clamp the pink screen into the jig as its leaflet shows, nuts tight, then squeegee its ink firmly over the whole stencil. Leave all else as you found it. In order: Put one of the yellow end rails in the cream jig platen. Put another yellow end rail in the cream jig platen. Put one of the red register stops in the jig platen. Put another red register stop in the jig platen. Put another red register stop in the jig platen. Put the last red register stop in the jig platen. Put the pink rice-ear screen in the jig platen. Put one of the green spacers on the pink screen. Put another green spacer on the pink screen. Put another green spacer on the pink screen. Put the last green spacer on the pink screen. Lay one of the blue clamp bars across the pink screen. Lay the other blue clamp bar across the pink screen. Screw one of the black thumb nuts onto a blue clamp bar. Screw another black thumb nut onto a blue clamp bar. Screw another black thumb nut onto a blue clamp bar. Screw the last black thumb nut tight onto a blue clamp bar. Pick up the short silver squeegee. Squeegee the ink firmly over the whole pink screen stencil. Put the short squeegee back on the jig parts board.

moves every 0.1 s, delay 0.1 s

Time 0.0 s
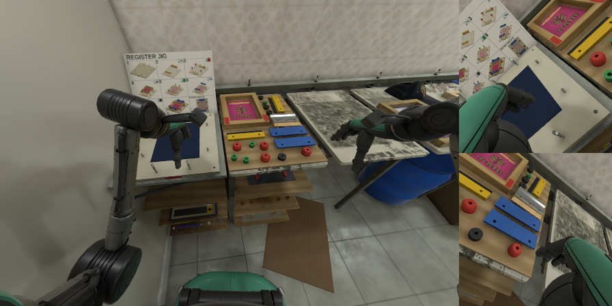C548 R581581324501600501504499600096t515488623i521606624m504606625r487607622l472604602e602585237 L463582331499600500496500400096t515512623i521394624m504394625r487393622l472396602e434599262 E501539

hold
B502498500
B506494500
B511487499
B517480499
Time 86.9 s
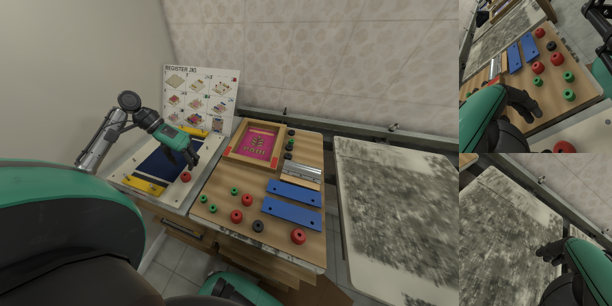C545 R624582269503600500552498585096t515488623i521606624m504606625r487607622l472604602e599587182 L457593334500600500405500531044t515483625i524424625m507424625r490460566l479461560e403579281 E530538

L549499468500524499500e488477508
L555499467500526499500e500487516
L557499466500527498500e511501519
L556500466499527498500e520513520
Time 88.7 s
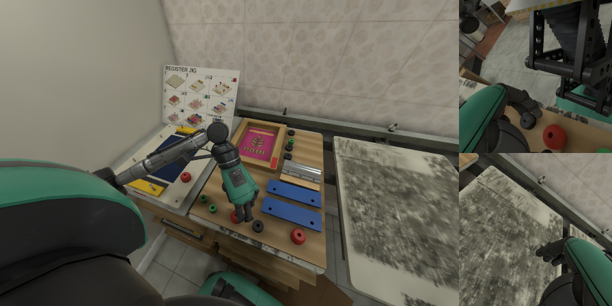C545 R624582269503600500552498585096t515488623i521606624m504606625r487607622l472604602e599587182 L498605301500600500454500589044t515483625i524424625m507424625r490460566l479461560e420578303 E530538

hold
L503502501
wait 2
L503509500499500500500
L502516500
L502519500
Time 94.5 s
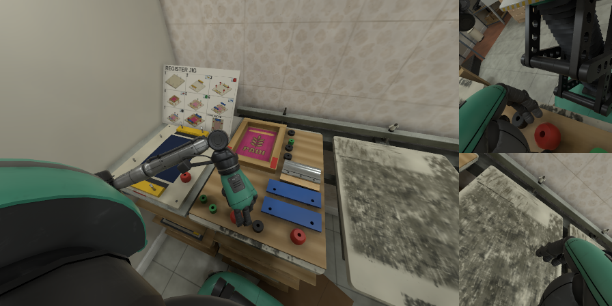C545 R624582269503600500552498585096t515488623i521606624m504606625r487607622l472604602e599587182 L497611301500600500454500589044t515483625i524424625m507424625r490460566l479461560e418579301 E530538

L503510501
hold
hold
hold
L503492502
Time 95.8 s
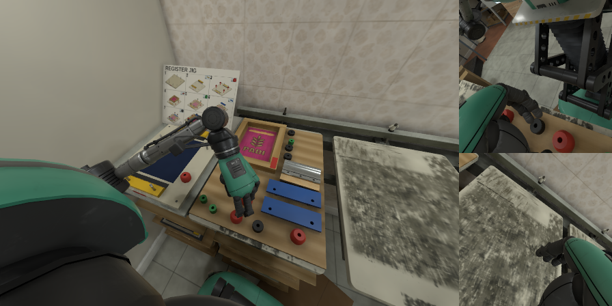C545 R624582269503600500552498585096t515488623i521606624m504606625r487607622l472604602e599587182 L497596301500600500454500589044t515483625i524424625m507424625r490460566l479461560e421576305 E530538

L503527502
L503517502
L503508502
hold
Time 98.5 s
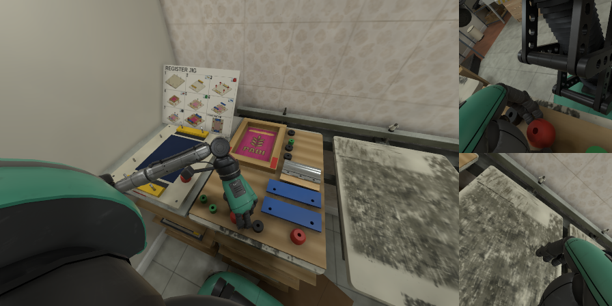C545 R624582269503600500552498585096t515488623i521606624m504606625r487607622l472604602e599587182 L498616301500600500454500589036t515479625i524428625m507427625r490460566l479461560e418580300 E530538

Lt500495500i500505500m500505500
Lt500500499i499500500m500505500
Lt500493498i499502499m500501499
Lt501486496i499505498m500503498r500500497l500500498
L503500501t501480495i499508498m499506497l501500497
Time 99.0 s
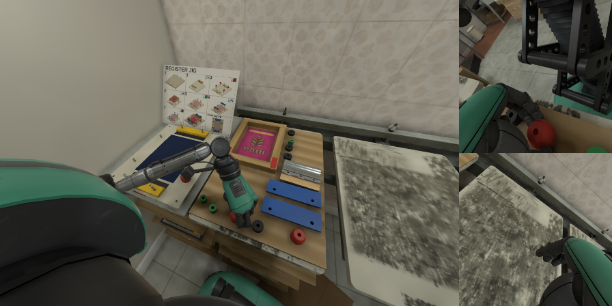C545 R624582269503600500552498585096t515488623i521606624m504606625r487607622l472604602e599587182 L498616300500600500454500589033t515478624i523430625m507431625r490460566l479461560e418580300 E530538

L503490501t501483496r500500497
L502477502i499509499m500508498r500500497l501499497
L502465503r500500497
L501459506499499500500r500500497l500500498e482481502
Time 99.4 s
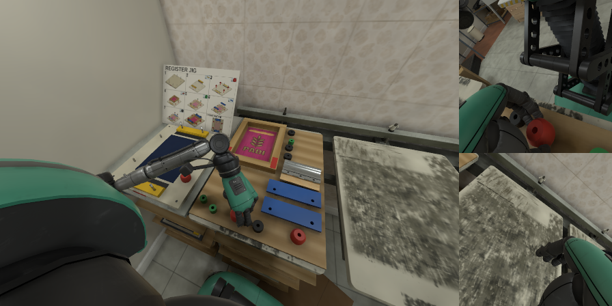C545 R624582269503600500552498585096t515488623i521606624m504606625r487607622l472604602e599587182 L498611301500600500454500589031t515475624i523429625m506430625r490460562l479461556e418579301 E530538

L496461519499497500500i499509498r500500497l500500498
L490469535499495500500
L484483550499494500500r500499497l500499498
L480495559500493500500
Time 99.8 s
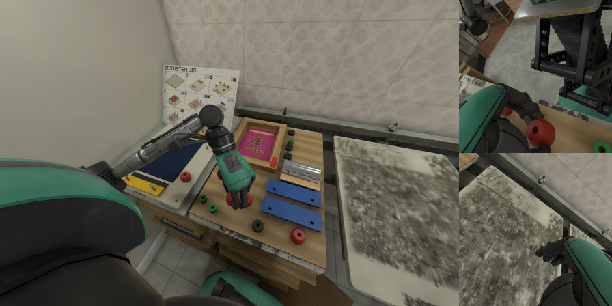C545 R624582269503600500552498585096t515488623i521606624m504606625r487607622l472604602e599587182 L495595307501600500451501587031t515476624i523430626m507430625r490460559l479460553e419575306 E530538

L478502563500492501500e472472496
L477502564500491501500r499499499l500499499e476471498
L477502564500492501500e483477500
L477502563500492500500e488478503
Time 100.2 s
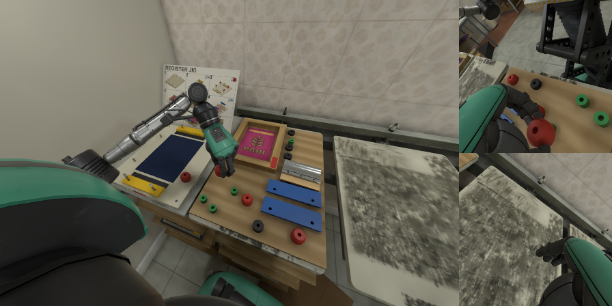C545 R624582269503600500552498585096t515488623i521606624m504606625r487607622l472604602e599587182 L486593331500600500442501581031t515476624i523430626m507431625r490459557l478459552e417568308 E530538

L477504563500492500500r500498499e494481506
L477503564501491501500e498480509
L477504564501492501500e506483512
L478507561501492501500e512484514
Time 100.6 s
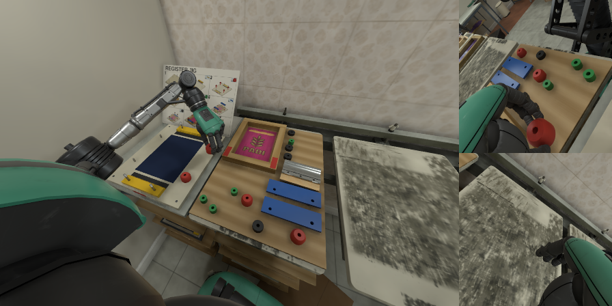C545 R624582269503600501552498585096t515488623i521606624m504606625r487607622l472604602e599587182 L476593357501600499433501574031t515476624i523430626m507431625r490457556l478459551e421562314 E530538

L484519547500494500500e511488510
L490530530500496501500e506495504
L496535515501498501500e499503499
L500532506
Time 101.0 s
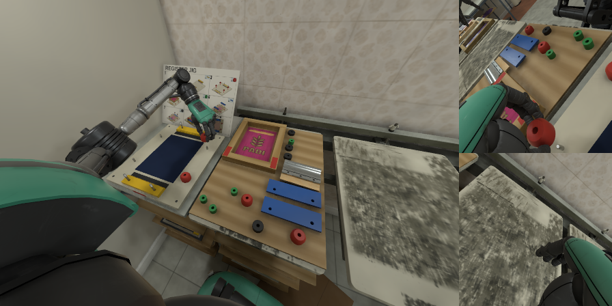C545 R624582269503600500552498585096t515488623i521606624m504606625r487607622l472604602e599587182 L469599376501600499427501568031t515476624i523430626m507431625r490457556l478459551e429558320 E530538

L501521501
hold
L502502500
hold
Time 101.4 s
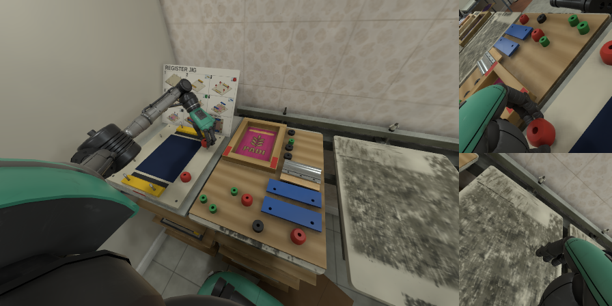C545 R624582269503600500552498585096t515488623i521606624m504606625r487607622l472604602e599587182 L468606377500600500426500567031t515476624i523430626m507431625r490457556l478459551e430560320 E530538

hold
hold
hold
L502502501
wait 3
L502502500
L503504499
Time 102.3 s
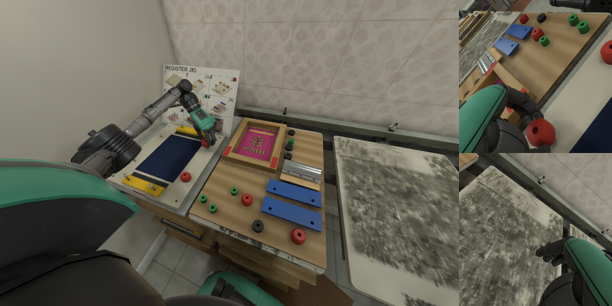C545 R624582269503600500552498585096t515488623i521606624m504606625r487607622l472604602e599587182 L468607377500600500426500568031t515476624i523430626m507431625r490457556l478459551e431560320 E530538

L503505499
L502505500
L502506501
L502507500
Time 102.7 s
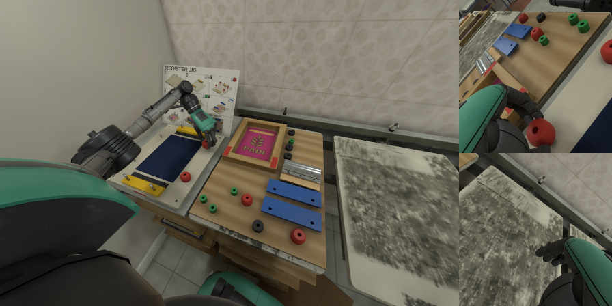C545 R624582269503600500552498585096t515488623i521606624m504606625r487607622l472604602e599587182 L469608377500600500426500568031t515476624i523430626m507431625r490457556l478459551e430560320 E530538

L502508500t502485497m499508497
L501507500
L502508500
L502508501
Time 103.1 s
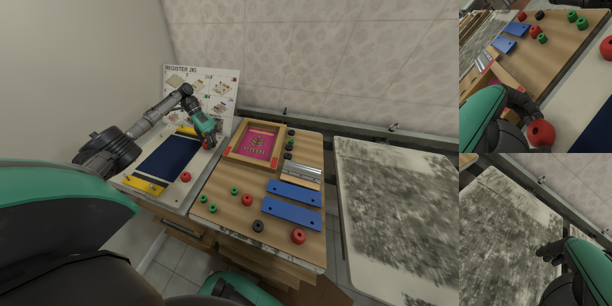C545 R624582269503600500552498585096t515488623i521606624m504606625r487607622l472604602e599587182 L469610377500600500426500568031t515476624i523430625m506431625r490457556l478459551e431561319 E530538

L502508501
L502508500
L502507500
hold
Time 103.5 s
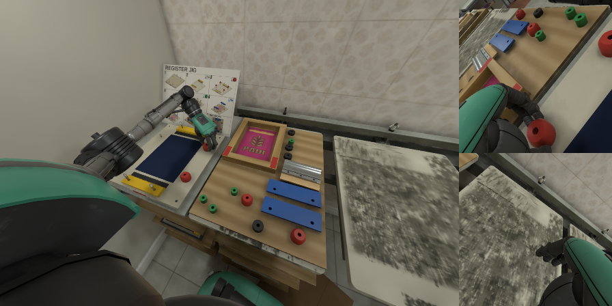C545 R624582269503600500552498585096t515488623i521606624m504606625r487607622l472604602e599587182 L469613377500600500426500568031t515476624i523430625m506432625r490457556l478459551e431562319 E530538

L502504501t501483496i500508498m500506498
hold
hold
L502501501
hold
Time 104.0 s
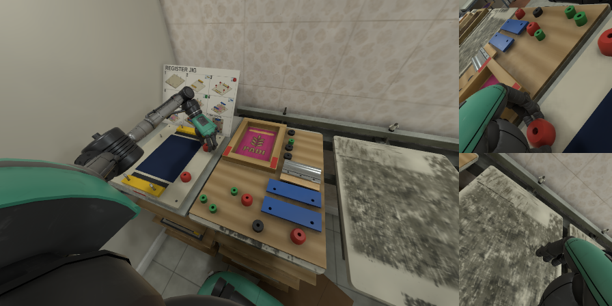C545 R624582269503600500552498585096t515488623i521606624m504606625r487607622l472604602e599587182 L469613377500600500426500567030t515476624i524431625m506432624r490457556l478459551e431562319 E530538

hold
hold
Lt500486497i499507499m500505499
Lt500494499i500503499m500502499
L502503500t500501500i500499500m500500499
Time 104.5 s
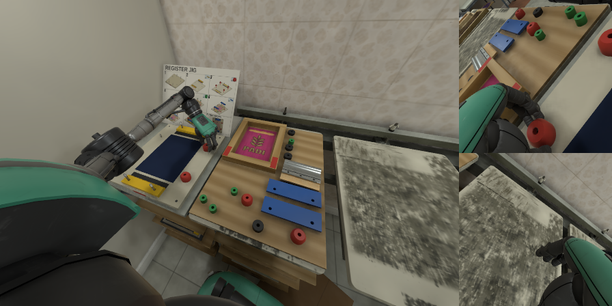C545 R624582269503600500552498585096t515488623i521606624m504606625r487607622l472604602e599587182 L469613377500600500426500568031t515477624i524430625m506431625r490457556l478459551e431562319 E530538

L502504500t500501500i500499500m500499500
Lt500501500i500498500m500498500
Lt500502500i500497500m500497500
Lt500504500i500495500m500495500
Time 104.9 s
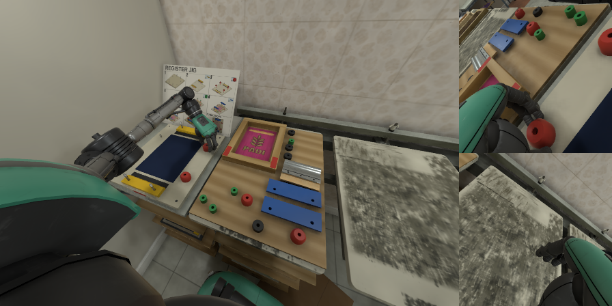C545 R624582269503600500552498585096t515488623i521606624m504606625r487607622l472604602e599587182 L469613377500600500426500568035t515479624i524429625m506430624r490457556l478459551e431562319 E530538

Lt500505500m500495501r500501502l500501504
Lt500505500r500502506l500501503
Lr500502504l501502506
L501501501t500504500m500499500r500502506l501501504
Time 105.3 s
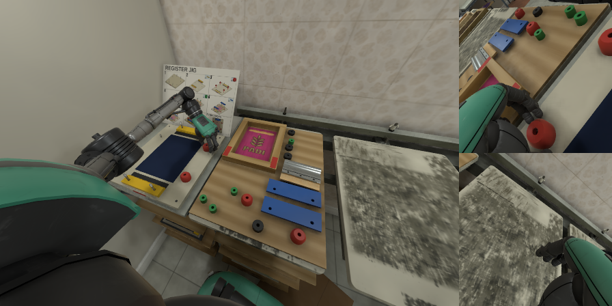C545 R624582269503600500552498585096t515488623i521606624m504606625r487607622l472604602e599587182 L469613377500600500426500568043t515482624i524424625m506425625r490458560l478460554e431562319 E530538

L501492501r500501505l500500503
L501479501t500501500l500500502
L504465498t500498500r500500502
L507458494500499500500
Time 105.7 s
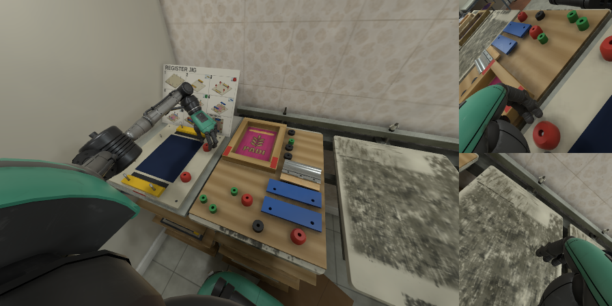C545 R624582269503600500552498585096t515488623i521606624m504606625r487607622l472604602e599587182 L469607377500600500426500567046t515485624i524424625m506424625r490460565l478461559e431561319 E530538

L517463482500498500500r500500501l501500501
L529474467500496500500
L539488455499495501500e463499479
L543496449499494500500
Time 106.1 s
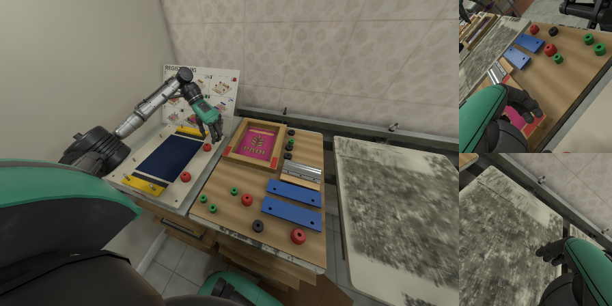C545 R624582269503600500552498585096t515488623i521606624m504606625r487607622l472604602e599587182 L477594367500600501424499564045t515483624i524424625m506424625r490460566l479461560e425559317 E530538

L545501448498494500500
L545503448498494500500
L546503448498494499500
L546504448499494499500
